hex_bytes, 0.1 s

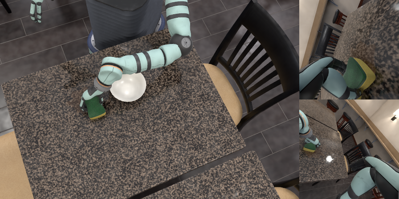R -299 934 678, 0 100 0, -37 0 -93, 81, tips 13 -10 103, 18 89 104, 3 90 105. L -146 1188 424, 11 94 -32, 94 0 33, 40, tips 13 -13 104, 18 -65 105, 4 -66 105. Camera 1966, 6 93 36, 100 -6 0

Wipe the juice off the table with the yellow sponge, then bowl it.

8028038028008008000008008008008008008008008008007D081076F800800800B00800800800800800800800800800
